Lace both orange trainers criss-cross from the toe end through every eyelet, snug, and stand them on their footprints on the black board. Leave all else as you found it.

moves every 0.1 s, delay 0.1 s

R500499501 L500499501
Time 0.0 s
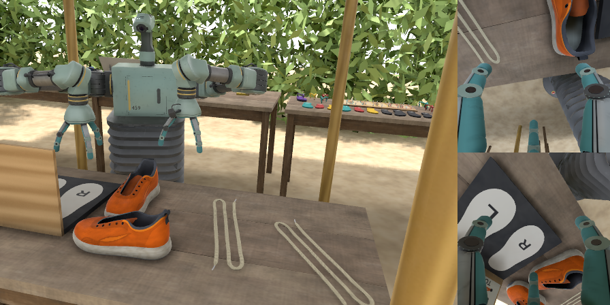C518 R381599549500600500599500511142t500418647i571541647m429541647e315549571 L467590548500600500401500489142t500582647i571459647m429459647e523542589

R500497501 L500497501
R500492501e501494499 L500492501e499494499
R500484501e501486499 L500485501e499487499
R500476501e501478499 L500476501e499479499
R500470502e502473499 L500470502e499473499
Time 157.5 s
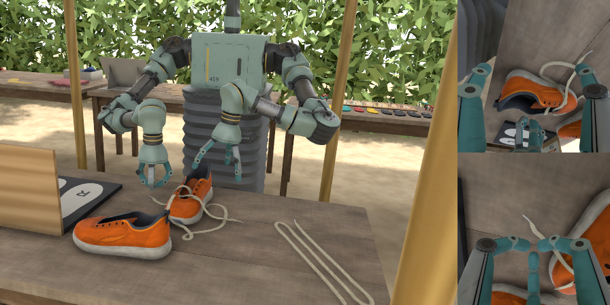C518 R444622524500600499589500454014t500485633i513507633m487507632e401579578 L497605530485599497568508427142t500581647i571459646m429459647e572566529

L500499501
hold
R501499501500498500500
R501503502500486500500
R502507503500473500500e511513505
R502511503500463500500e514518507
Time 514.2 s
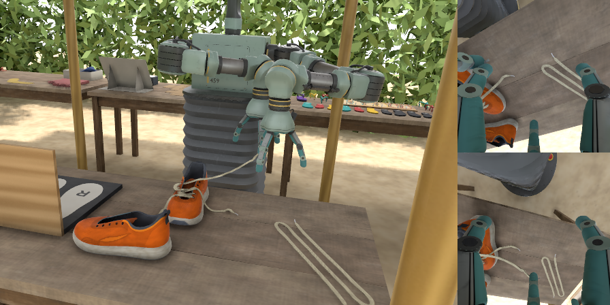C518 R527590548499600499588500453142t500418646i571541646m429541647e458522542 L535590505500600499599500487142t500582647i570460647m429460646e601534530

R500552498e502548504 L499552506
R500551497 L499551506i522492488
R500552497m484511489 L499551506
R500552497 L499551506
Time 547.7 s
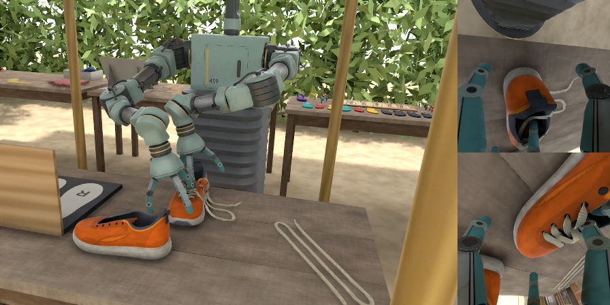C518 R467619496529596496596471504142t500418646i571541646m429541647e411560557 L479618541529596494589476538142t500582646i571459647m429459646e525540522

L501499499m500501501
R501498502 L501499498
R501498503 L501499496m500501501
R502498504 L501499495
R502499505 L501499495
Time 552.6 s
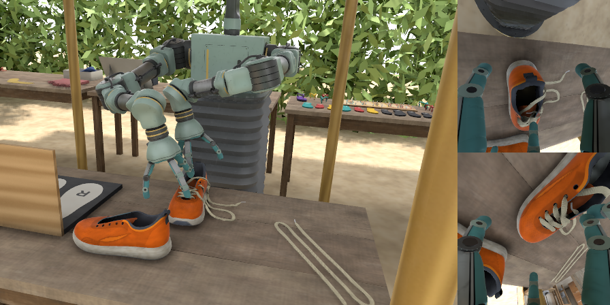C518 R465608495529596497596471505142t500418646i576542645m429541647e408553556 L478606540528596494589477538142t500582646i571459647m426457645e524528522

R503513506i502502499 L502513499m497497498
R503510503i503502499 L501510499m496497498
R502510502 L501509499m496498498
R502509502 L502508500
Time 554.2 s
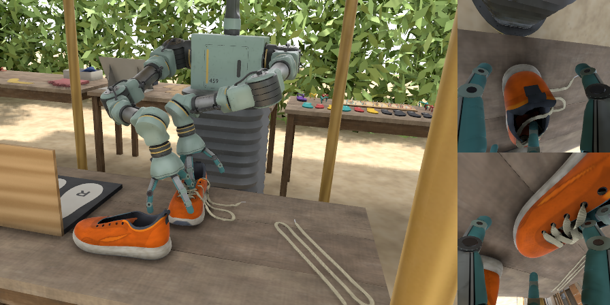C518 R467619496529596497596471505142t500418646i572542646m429541647e411560557 L479618539528596494589476538142t500581646i571459647m428458646e526539522

Lm498499499
R500498500499500500500i502500499 L501499501
R500498499i502500500 L501499502
R500498498 L501499503500500499500m498499500
R500498498499501500500i501500500 L501499504501500499500
hold
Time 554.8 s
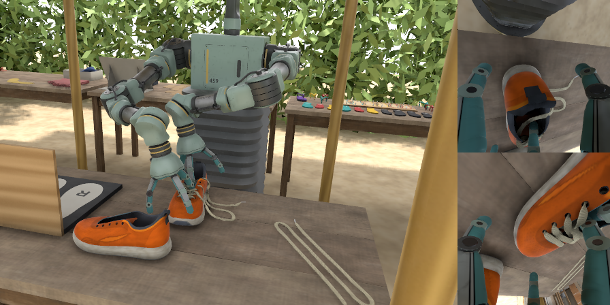C518 R466619495529596496596471505142t500418646i573542646m429541647e411560557 L479618539528596493589476538142t500581646i571459647m427458645e526539522

Ri498499501 Lm501501501
Ri498499501 Lm502502501
Lm503502501
Lm503502501
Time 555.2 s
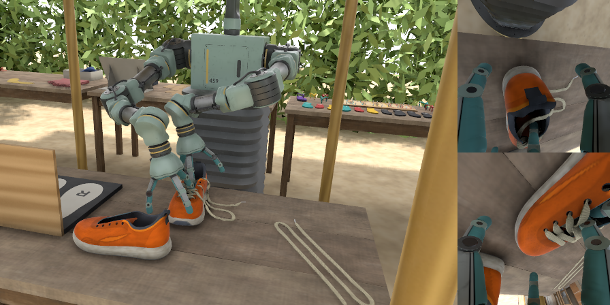C518 R466619495529596496596471504142t500418646i572541646m429541647e411560557 L479617540529596494589475538142t500581646i571459647m426458646e525539522

Ri499500500 Lm504502501
hold
Lm504502501
L502499502
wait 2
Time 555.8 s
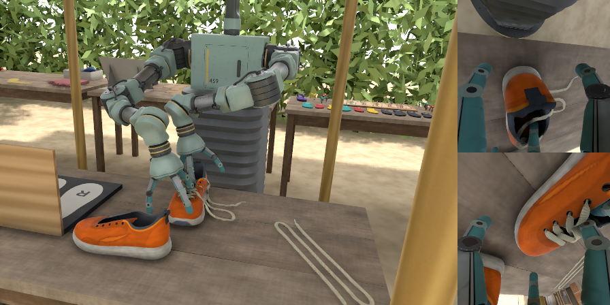C518 R466619495529596496596471504142t500418646i571541647m429541647e411560557 L479618540529596494589475538142t500581646i571459647m429459646e525539522

hold
R501500501500500499500 L501500501500500499500
R501501501499500498500 L501501500500500498500m502500501
R502503502499500497500 L502502500500500497500
R502502502499500497500 L502502500499500496500
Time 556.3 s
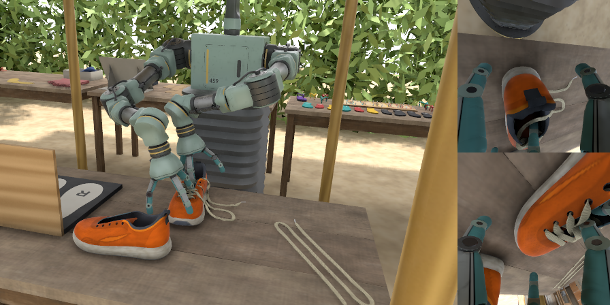C518 R467620495530595495595470504142t500418646i571541647m429541647e411560557 L480618540530595494589474538142t500581646i571459647m430459646e525539522

R502502503 L502501499m501501501
R502500503 L501500498
R502499504 L501500497
R502498505 L501499497
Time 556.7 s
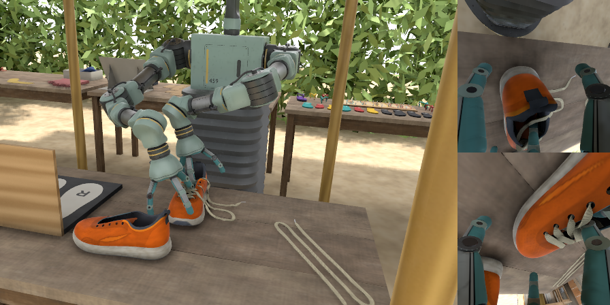C518 R467621495533594495594467504142t500418646i571541647m429541647e410562558 L480618539533594493588472538142t500581646i571459647m431460647e523539523

R502498506 L501499496m499500500
R501499506 L500499496
R501499505 L500499497
Lm497498499
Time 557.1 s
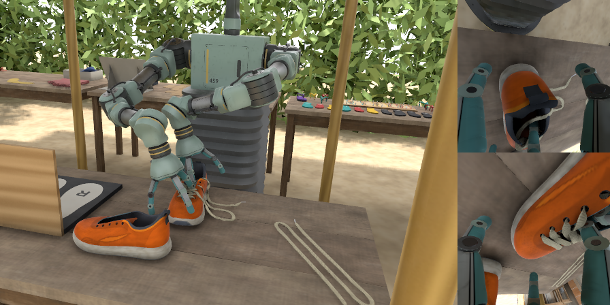C518 R467620497533594494595468504142t500418646i569541647m429541647e409562559 L480619538533594493588472538142t500581646i571459647m433461648e523539523

R501496503i504501499 L501497499501500501500m495497498
R500494502500499502500 L501495500501500502500m494496497
R499493502501499504500i506501498 L500494500501500505500m493495497
R498493502501499506500i507501497 L498495501500500506500m493495496
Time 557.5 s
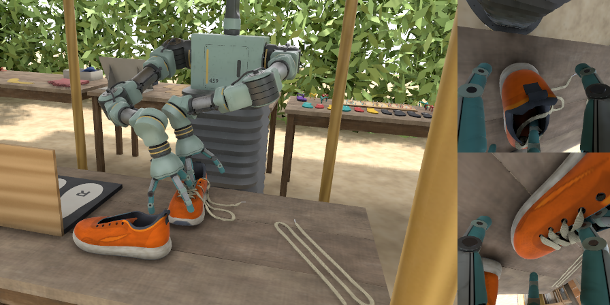C518 R467620497532595495595468504142t500418646i567541648m429541647e409562559 L480618538532595494588473538142t500581646i571459647m433462649e524539523

R497494503501500507500i508501497 L497496501500500507500m492495496
R497494504501500508500i509501496 L497496501501500507500m492495496
R497494504501499508500i510501496 L497496501501500508500m492494496
R497494503501499508500i511501496 L497495501501500508500m491494495
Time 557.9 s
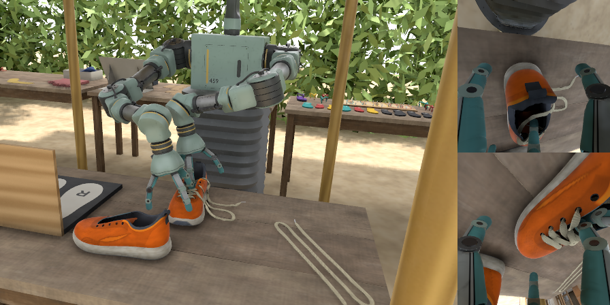C518 R466618498524597496597476503142t500418646i566540648m429541647e410559557 L478617538525597495590479538142t500581646i571459647m432461648e527539522

R498494503501499507500i512502495 L497495501500500508500e515510498
R498492503501499507500i512502495 L498494500500500508500m491494495e515508498
R498492504501499507500i513502495 L498493500500500508500e516508498
R498491504501499508500 L498493500501500507500m490493495
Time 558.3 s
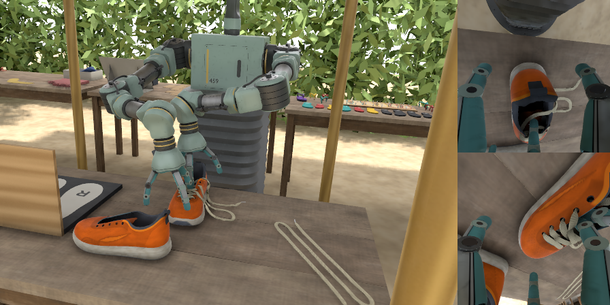C518 R464616498516599497599484503142t500418646i567540648m429541647e411556555 L477616539516599496592487538142t500581646i571459647m431460648e532541521

R499490504i513502494 L498491500501500506500m489493494
R500489504i513502494e504495496 L499489499
R501488504i514503493e502497498 L500488499m489494494
R501487503500499501500i515504493 L500487499
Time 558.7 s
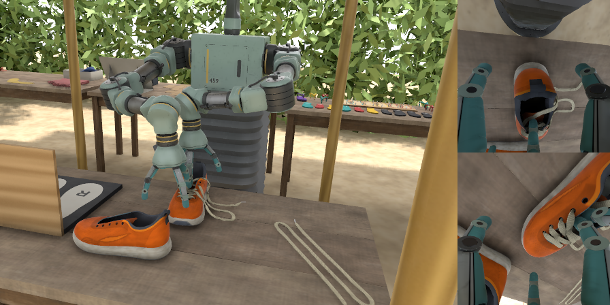C518 R463613498510599498599490503142t500418646i568539648m429541647e412552554 L476613539510599497592492537142t500581646i571459647m431459647e536542520

R501487503 L500487499m488494494
R501487503i516505493 L500487499499500501500m487494493
R501487504501499501500 L500487499
R501487504 L499486499m487494493
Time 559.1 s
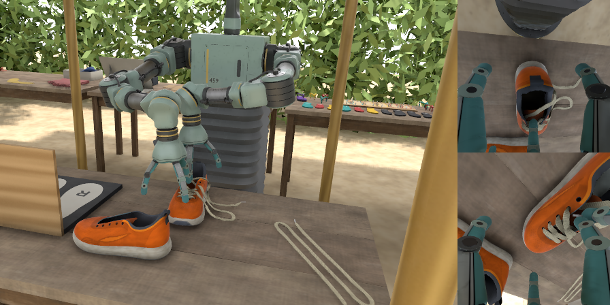C518 R463610498509600497600491503142t500418646i570540647m429541647e412550553 L476610540509600497592492537142t500582646i571459647m431460647e536538519

R499484505i515504493 L498484499m486493493
R498481506 L496481500
R496478506i515504492 L495478500m485492492
R496479506i516505492 L495478501
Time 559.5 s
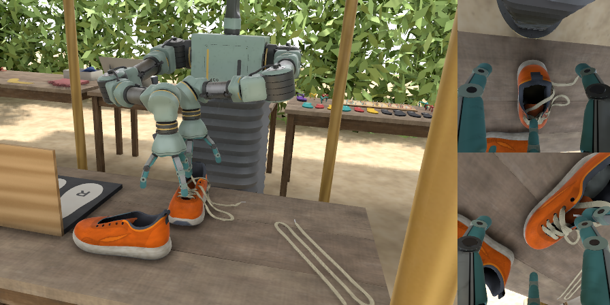C518 R462605499508600498600492503142t500418646i570540648m429541647e411547553 L475605540509600497593493537142t500582646i571459647m431460648e535534519

R497484506 L496484500m485492492
hold
Ri516505491 Lm484492491
Ri517505491
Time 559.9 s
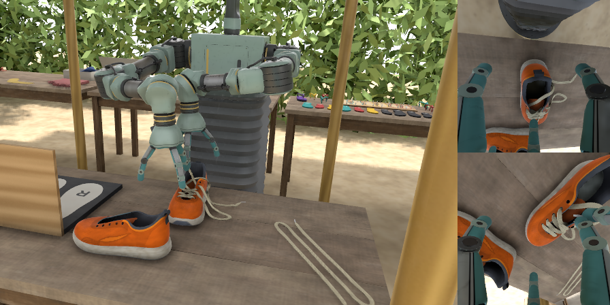C518 R461600499508600497600492503142t500418646i570541648m429541647e408543553 L474600541509600497593493537142t500582646i571459647m430460647e533530519

L501498497
R502498503 L500497497m484492491
R497496504i518505490 L495495498
R492494504i518505490 L490493498m484491491
R487492504 L485492498
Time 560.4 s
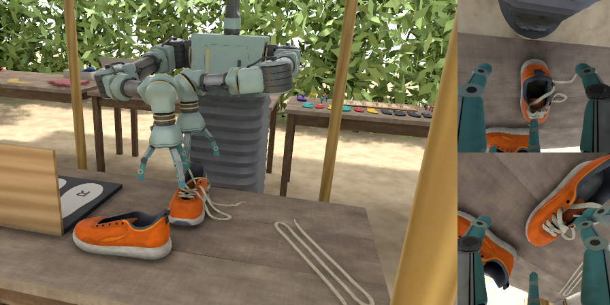C518 R460600499508600498600492503142t500418646i569541647m429541647e408543553 L473600541509600497593493537142t500582646i571459647m430460647e533529519

R484492504i519505490 L483491498
R481490506 L480490499499500501500m485491490e485501504
R478489508501499501500i520506490 L478488500e485499504
R475487509 L476487501500501502500m484491490
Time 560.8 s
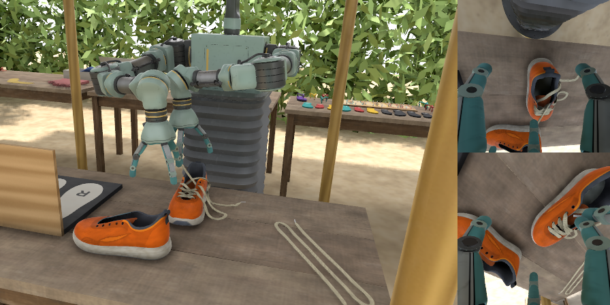C518 R454597500508600498600492503142t500418646i570540647m429541647e404542555 L467597542509600497593493537142t500582646i571459647m430460647e528528520

R475487509501500502500 L475487502500501502500
R474486509 L475486502
R474486509501500501500 L474486502499501502500
R470485510501500501500i519505489 L471486502499501502500m483490490
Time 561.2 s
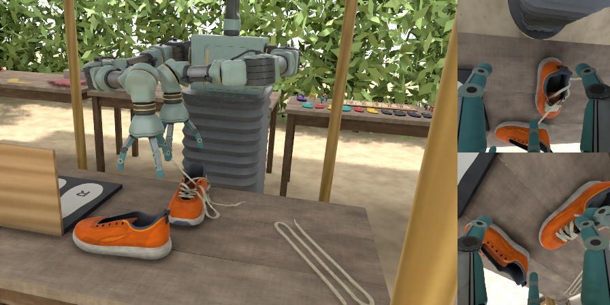C518 R445593502506600498600494501142t500418646i571541647m429541647e398539558 L459593543507600498593494536142t500582646i571459647m430460647e522526523

R466485511501500502500 L467486503499502503500
R464485512501500502500 L465485504500502503500
R462486512501500503500i521506489 L464485504500502503500m483490490
R462485512501501502500 L464485504500501503500e471500515
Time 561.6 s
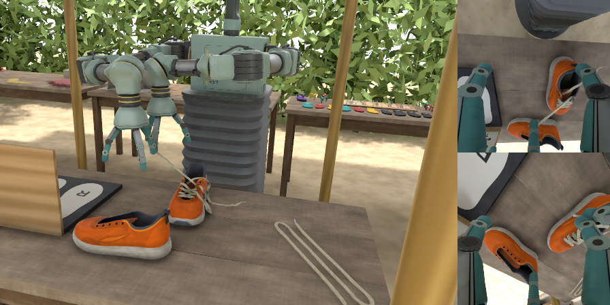C518 R433589504504600498600496499142t500418646i570540647m429541647e391535562 L448589546505600498594496534142t500582646i571459647m429459647e513524526

R463488512502501502500 L465488503499501503500e474502515
R470501511502500502500e488495510 L471502502499501503500e477513513
R477518509501500502500e492514509 L478518500
R483530507501500502500e495525509 L484531499499501502500m483490489
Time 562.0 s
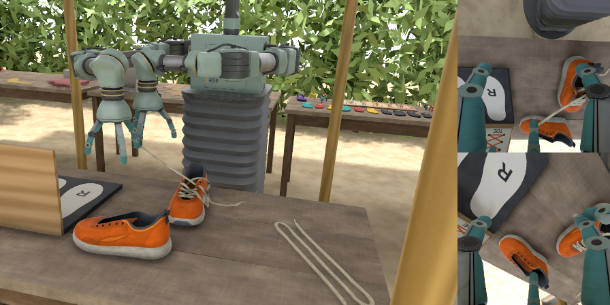C518 R421587507501600499600498497142t500418646i570540647m429541647e385532568 L436587549502600499595499532142t500582646i571459647m429459647e504523532

R486537507 L487537498499501502500
R490544506 L490544497499501502500
R495552506 L494552498
R499558505i521507488 L498558497
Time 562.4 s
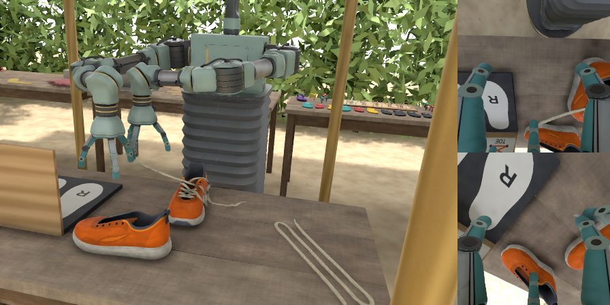C518 R415600508500600499600500496142t500418646i570540647m429541647e383540571 L431600549500600499595500531142t500582646i571459647m429460647e500534535

R501560504 L500559497
R502554504 L501554496
R502546503 L501545497m483489489
R501529498 L502529503
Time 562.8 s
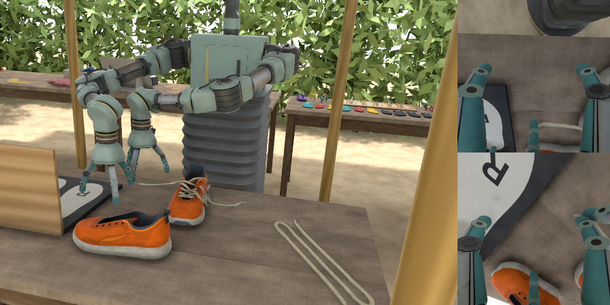C518 R415619508500600499600500496142t500418646i571540647m429541647e385552573 L431620550500600499595501531142t500582646i571459647m429459647e499548538

R500514491 L504514509
R499502486 L505502515
R499496484 L505495517m488492491
R499490487i508504494 L504489514m494495495
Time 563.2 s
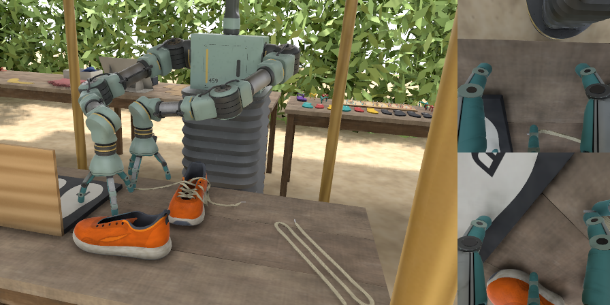C518 R414625505500600499600500496142t500418646i584544640m429541647e389556571 L431625553500600498595501531142t500582646i571459647m418453641e500553540

R499483492i502501499 L502484510m500499499
R500476497i487496508 L502477506m511507507
R501473500i483495509 L501474503m513508509
R501478501i485495508 L501478502m511507507
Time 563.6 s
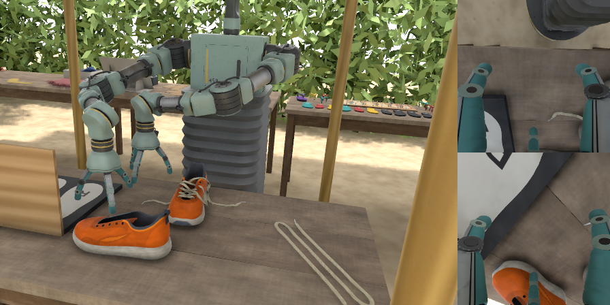C518 R413620502500600499600500497142t500418646i583545641m429541647e390554569 L432620556500600498595501531142t500582646i571459647m420453641e499550539

hold
hold
Ri498500501
hold
R502495501 L502496500t500496500i496502500m504503500
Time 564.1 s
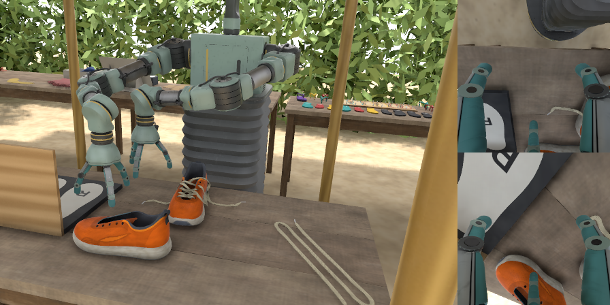C518 R413616502500600499600500497142t500418646i571541647m429541647e389551569 L432616556500600498595501531142t500581646i571459647m428458646e499546538

R508481502 L507482496t500489500i489506500m511507500
R514467504 L514465491500501500500t500489500m510506500
R514469504 L526452486500506500500t500491500i491505499m510506500e525470477
R511481505 L538449484500511500500t500494500i491505500m510506500e534469473
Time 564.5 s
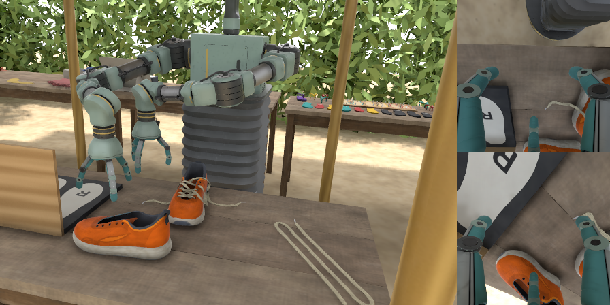C518 R416610502500600499600500497142t500418646i571541647m429541647e389549568 L434610554500600498595501530124t500570647i561465647m439465647e501543536

R507493505500499500500 L547452483501515500500t500495500i490506500m510506500e542473472
R506497504 L551456482501517499500t500495500i490506500m510506500
R506498505500498500500 L552463482501516499500t500493500i490506500m510506500
R506499506500498500500 L553470481500516499500t500492500i490506500m510506500
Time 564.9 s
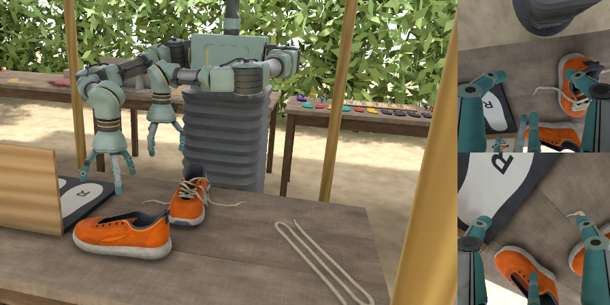C518 R418607503500600499600500498142t500418646i571541647m429541647e388546568 L449594547499600499599501514101t500563647i549472647m451472647e514532526

R508498508500498499500 L554478482500515499500t500492500i490506499m510506499
R509498508499498499500 L554485481500515499500t500492500i490506495m510506494e553499486
R510498509499498499500 L553494482500514499500t500491499i490506490m510506490
R510498509499497499500 L551501482501513499500t500491500i489506488m511506488
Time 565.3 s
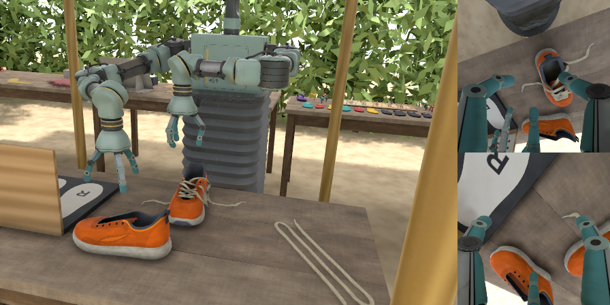C518 R421607506501600499600499500142t500418646i571541647m429541647e387546569 L467587540499600499600501496074t500553647i536479644m464480643e531527519

R510498510 L549509484500513499500t500489495i490506491m510506492
R510498510500497499500 L546514484500512500500t500488491i490505495m510505495
R511498511499497499500 L542518486500512500500t500488488i491505498m509505498e544526501
R512498511499496499500 L538520487500511500500t500488491i489506499m511506499e542528503
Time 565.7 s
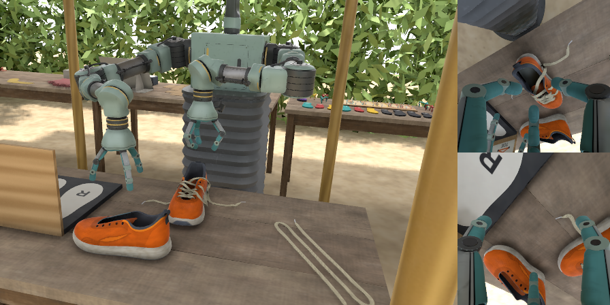C518 R424606508502600498600498503142t500418646i571541647m429541647e386546570 L483590534499600499598500481045t500538640i523486633m477487633e549531517

R513498512499496499500 L535522489500511499500t500491495i491505500m509505500e536528505
R513497512499496499500 L532523489500510499500t500493498i496503500m504502500e533527507
R513497512499496499500 L529523490500509499500t500495499i497502500m503502500
R514498513499496499500 L527524491500509500500t500495500
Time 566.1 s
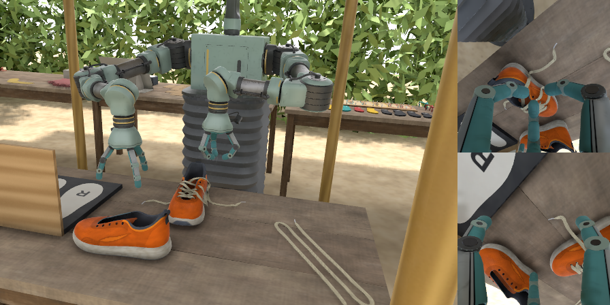C518 R428606512503600497600497508142t500418646i571541647m429541647e385547571 L494598529500600499595500469024t500526633i515492633m486492633e562540518

R515498513499496499500 L524523493500509500500t500493500
R515498513499496499500 L522522493500508500500t500494500
R515498514499496499500 L520521494500508500500t500494500
R515498514499496499500 L518520494500507500500t500499500i499500500
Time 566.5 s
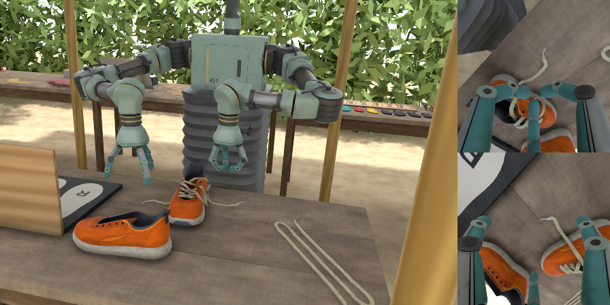C518 R433606516505600496599496513142t500418646i571541647m429541647e384548572 L502606526500600500591500459016t500519633i513493633m487493633e571548521

R516498515499496499500 L516519495500507500500t500498499i496502498m504502498
R516497515499495499500 L515517496500506500500t500498500i500500499m500499500
R517497516499495499500 L514516497500505500500t500498499i498501498m502501498
R517497516499495498500 L512515496499505500500t500499501i502499501m498499501
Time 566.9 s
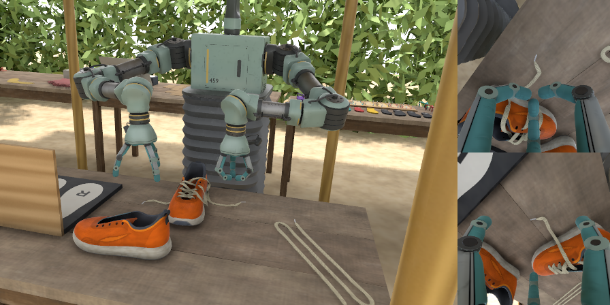C518 R438606520506600495598495518142t500418646i571541647m429541647e384548572 L507613524500600500588500452012t500516632i511493631m489493632e577554524

R518498516498495498500 L511513497499504500500e508516509
R518498517498495498500 L509512497500504500500
R518498517498494499500 L508510498500503500500
R519498518499494499500 L507509498500503500500
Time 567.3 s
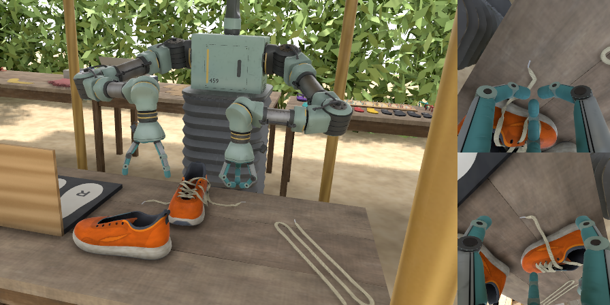C518 R444605525508599493597494524142t500418646i571541647m429541647e384549573 L511618523500600500585500448014t500515633i513493632m487493633e581558527

R519498518499494499500 L506507499
R520498518498495499500 L505506500500502500500
R520498518498495498500 L504505500500502500500
R520498519498494498500 L503503500
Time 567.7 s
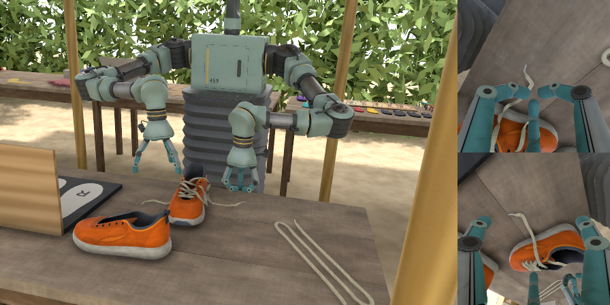C518 R451605531510599491595493530142t500418646i571541647m429541647e385550572 L513621522500600500584500445014t500515633i513493632m487492633e583561529

R520498519498494498500e507508497 L502502500
R520497519498494499500e507507496
R515497513 L501500501
hold
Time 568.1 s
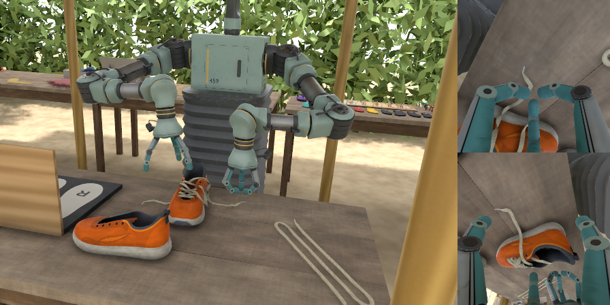C518 R458605537512599490593492537142t500418646i571541647m429541647e387552571 L513622522500600500583500444014t500515633i513493632m487492633e583562529

R502499503500499500500
hold
hold
hold
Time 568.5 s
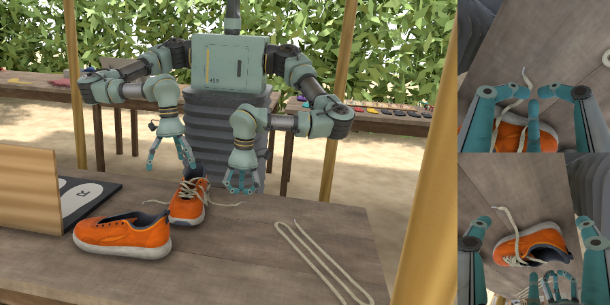C518 R459605538512599490592492538142t500418646i571541647m429541647e387552571 L514622522500600500583500445014t500515633i513493632m487492633e583562529

hold
hold
L499498500
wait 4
L494517505500504500500
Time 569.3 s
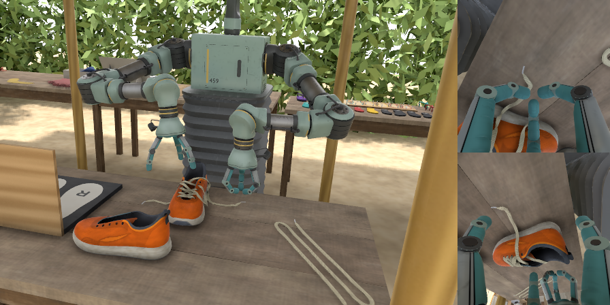C518 R459605538512599490592492538142t500418646i571541647m429541647e387552571 L513622521500600500583500445014t500515633i513493632m487492633e583562529

L489533508500507500500
L489536508500507500500
L493524505
L498512502
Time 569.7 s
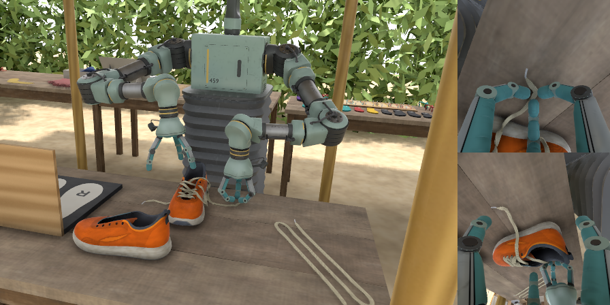C518 R459605538512599490592492538142t500418646i571541647m429541647e387552571 L510631523500600501580500439014t500515633i513493632m487492633e580568531

L500508501
L501505501
hold
hold
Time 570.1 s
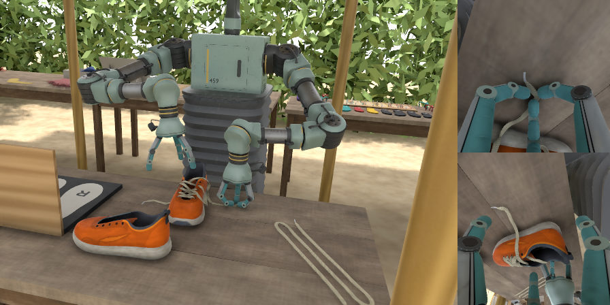C518 R459605538512599490592492538142t500418646i571541647m429541647e387552571 L510634523500600500579500439014t500515633i513493632m487493632e580570533

hold
Lt500494499i496502500m504502500
hold
Lt500495500i496503500m504502500
Lt500496500i496503500m504503500
Lt500496500i496503500m504503500
